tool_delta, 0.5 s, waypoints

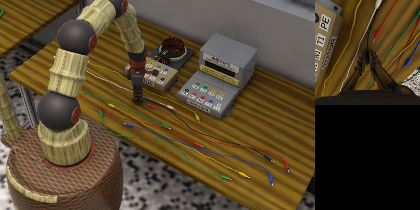R -80 1483 1432, -1 100 0, -3 0 -100, 10. Base. Camera 1511, 0 73 68, 100 -1 0

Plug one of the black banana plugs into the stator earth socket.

R515492390485563476490 B500500500
